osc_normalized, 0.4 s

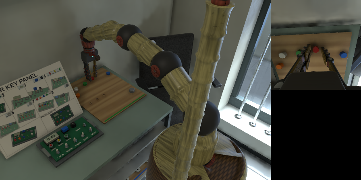R 838 -113 37, 0 1 -100, 0 -100 -1, 37. Base. Camera -213 612 946, 53 -57 -63, -72 -70 2

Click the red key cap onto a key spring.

[-0.004, -0.003, -0.023, 0.000, 0.000, 0.000, 0.45, 0.000, 0.000, 0.000]
